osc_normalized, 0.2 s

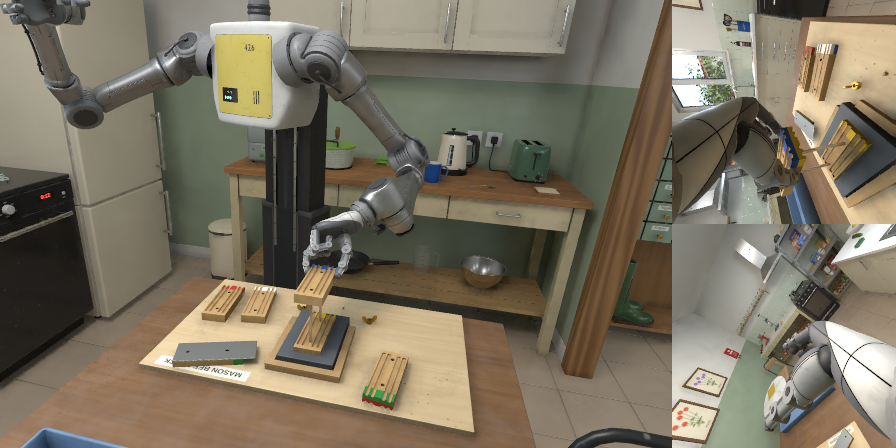R 556 -81 1474, 5 100 -3, 98 -6 -18, 104, tips 9 -10 133, 25 112 135, 7 113 135, -11 113 131. L 330 441 952, 72 27 -64, -36 93 -1, 35, tips 13 -14 134, 17 -82 135, 7 -48 68, -11 -47 60. Camera 1005 912 1370, -78 -51 -35, -56 83 4

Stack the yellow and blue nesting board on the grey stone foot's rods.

[0.000, 0.000, 0.000, 0.000, 0.000, 0.000, -1.00, 0.000, 0.000, 0.000, 0.000, 0.000, 0.000, 0.000, 0.000, 0.000, 0.000, 0.000, 0.000, 0.000, -0.001, -0.044, 0.000, 0.000, 0.000, 0.62, 0.000, 0.000, 0.000, 0.000, 0.000, 0.000, 0.000, 0.000, 0.000, 0.000, 0.000, 0.000]
